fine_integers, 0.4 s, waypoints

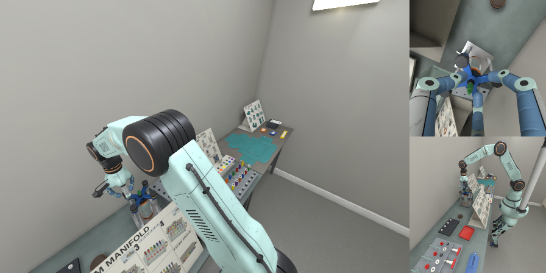R 546 94 266, -1 0 -100, 100 -4 -1, 39, tips 0 -28 146, 24 14 146, -24 14 146. Base. Camera 29 143 804, 57 -63 -53, -74 -67 0
54578,9374,26635,-22604,-21746,78,3916,0,-2760,14635,2416,1384,14616,-2350,1389,14647,0,0,0

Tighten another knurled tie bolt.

57053,9183,26602,-11667,-29113,20,3881,0,-2770,14634,2414,1342,14609,-2370,1443,14641,1,9,0
